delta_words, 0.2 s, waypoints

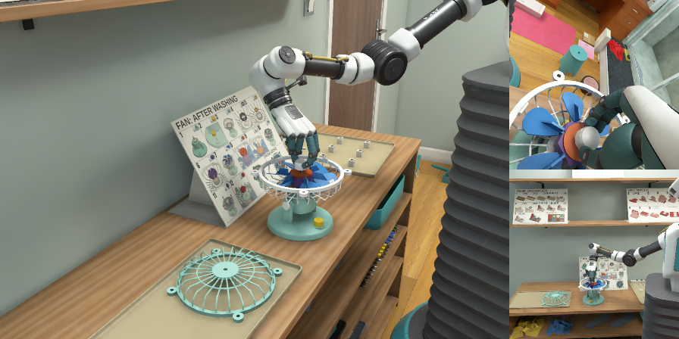R 103 446 1048, 0 100 0, 65 0 -76, 24, tips 15 28 124, 24 66 125, 6 67 125, -10 43 56, -22 42 51. Base. Camera 627, -1 41 91, 100 2 0

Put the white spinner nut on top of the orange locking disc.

R down 5 near 1 close 15t502516495i499492498m500492497r500500500l500500500 B500500500
